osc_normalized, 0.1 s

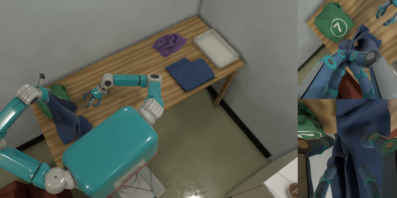R 442 -95 953, 13 73 -67, -62 58 53, 53, tips 0 -33 123, 33 0 124, 0 33 123, -33 0 123. L 434 90 1292, 44 -26 -86, -20 -96 19, 0, tips 0 6 122, 4 0 125, 0 -6 125, -10 0 119. Base. Camera -362 79 2351, 36 -31 -88, -65 -76 0

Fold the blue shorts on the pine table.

[0.012, 0.049, 0.014, 0.049, -0.006, 0.000, 0.15, 0.000, 0.000, 0.000, 0.000, 0.000, 0.000, 0.000, 0.000, 0.000, 0.000, 0.000, 0.000, 0.000, 0.000, 0.000, 0.000, 0.000, 0.000, 1.00, 0.000, 0.000, 0.000, 0.000, 0.000, 0.000, 0.000, 0.000, 0.000, 0.000, 0.000, 0.000, 0.000, 0.000, 0.000]
